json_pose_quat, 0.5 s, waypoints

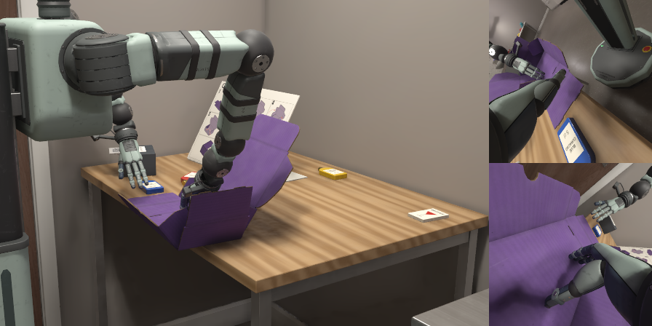R 366 10 773, 5 4 -100, -5 100 3, 81, tips 12 -9 104, 17 81 106, 3 89 106, -11 91 102. L 343 336 800, 10 6 -99, 19 98 8, 23, tips 47 -87 62, 22 -117 85, 4 -129 85, -14 -122 82. Base. Camera -357 -1296 1307, 54 81 -25, 83 -55 1
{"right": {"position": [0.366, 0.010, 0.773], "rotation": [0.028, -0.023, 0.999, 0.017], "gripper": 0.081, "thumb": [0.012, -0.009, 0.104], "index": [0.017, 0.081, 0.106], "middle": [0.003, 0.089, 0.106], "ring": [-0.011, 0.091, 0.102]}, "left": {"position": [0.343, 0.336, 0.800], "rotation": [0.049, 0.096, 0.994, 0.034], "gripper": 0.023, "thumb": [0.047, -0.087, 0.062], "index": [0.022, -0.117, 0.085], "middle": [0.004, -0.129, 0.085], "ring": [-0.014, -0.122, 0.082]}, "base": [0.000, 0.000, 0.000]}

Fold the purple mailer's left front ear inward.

{"right": {"position": [0.365, 0.004, 0.761], "rotation": [0.024, -0.020, 1.000, 0.004], "gripper": 0.067, "thumb": [0.016, 0.003, 0.107], "index": [0.016, 0.078, 0.107], "middle": [0.004, 0.074, 0.108], "ring": [-0.010, 0.090, 0.102]}, "left": {"position": [0.226, 0.324, 0.780], "rotation": [-0.075, -0.039, 0.994, 0.074], "gripper": 0.024, "index": [0.022, -0.121, 0.082], "middle": [0.003, -0.129, 0.085], "ring": [-0.014, -0.122, 0.081]}}
